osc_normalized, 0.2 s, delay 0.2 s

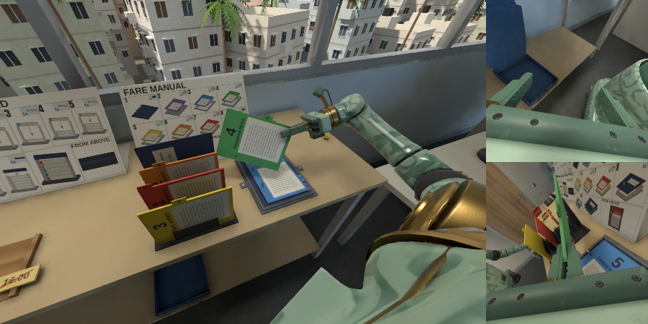R 465 -440 973, 46 84 -29, 74 -54 -40, 5. L 361 246 615, 21 -85 -48, -97 -25 1, 110. Base. Head -37 43. Camera 163 -50 1303, 58 -44 -69, -61 -80 0

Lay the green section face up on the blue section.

[-0.088, -0.012, -0.059, 0.218, 0.113, -0.192, 1.00, 0.000, 0.000, 0.000, 0.000, 0.000, 0.000, -1.00, 0.000, 0.000, 0.000, 0.000, 0.000]
